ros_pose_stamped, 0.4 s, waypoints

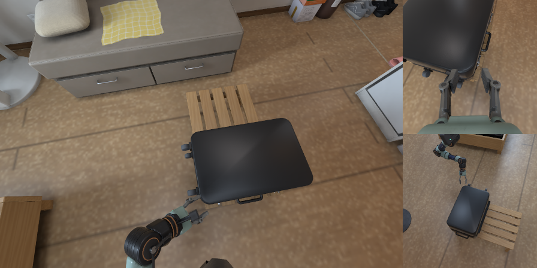R 208 14 565, 69 -16 -71, -22 -97 0, 50. Base. Camera 237 41 1210, 24 27 -93, 75 -66 0
pose: {position: {x: 0.2076, y: 0.0143, z: 0.5648}, orientation: {x: 0.918, y: -0.105, z: 0.379, w: 0.041}}
gripper: {position: 0.0500}
base: {forward: 0.0000, left: 0.0000, turn_left: 0.000}

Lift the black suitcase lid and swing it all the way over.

pose: {position: {x: 0.2078, y: 0.0161, z: 0.5649}, orientation: {x: 0.918, y: -0.106, z: 0.380, w: 0.042}}
base: {forward: -0.0330, left: 0.1008, turn_left: -0.202}
